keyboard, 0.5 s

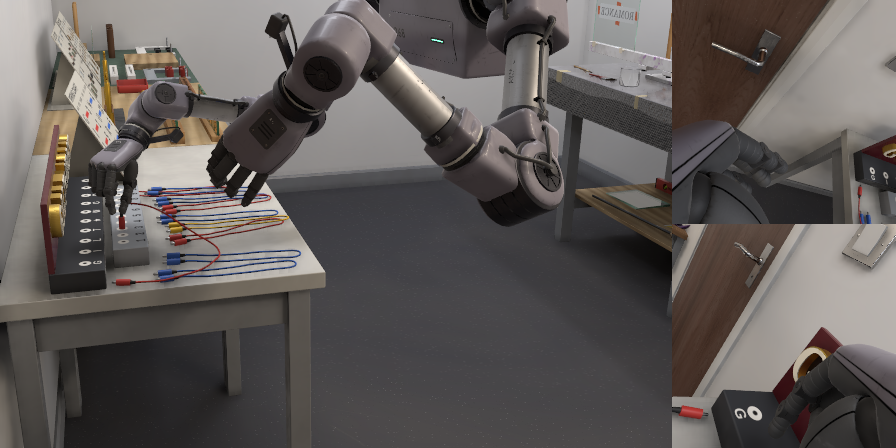R -430 532 1583, -6 96 -26, -45 -26 -85, 10, tips 15 29 125, 22 65 125, 5 44 74, -11 40 66, -27 38 59. L -110 279 1088, -9 46 88, 76 -55 36, 96, tips 15 12 123, 26 -105 124, 5 -106 125, -16 -106 122, -40 -102 103. Base. Camera 648, 0 34 94, 100 0 0

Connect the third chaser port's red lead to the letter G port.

R> d24 f19 s78 i5 q11 j26 x1
